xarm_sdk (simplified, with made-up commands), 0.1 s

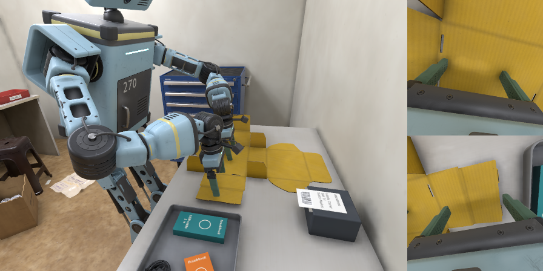R 476 -217 55, 14 4 -99, 2 -100 -4, 110. L 481 52 17, 21 0 -98, 0 -100 0, 110. Base. Camera 595 -810 518, -24 87 -44, 97 25 -5
right.set_servo_cartesian([476.4, -217.5, 54.6, -177.6, -8.3, 0.9])
right.set_gripper_position(850)
left.set_servo_cartesian([481.1, 51.5, 16.5, 180.0, -12.3, 0.2])
left.set_gripper_position(848)
base.move(0.0, 0.0, 0.0)

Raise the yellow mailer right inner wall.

right.set_servo_cartesian([477.8, -220.3, 20.7, -177.0, -8.2, 0.8])
left.set_servo_cartesian([479.7, 52.3, 5.7, 180.1, -11.9, 0.3])
left.set_gripper_position(849)
base.move(0.0, -0.1, 0.0)
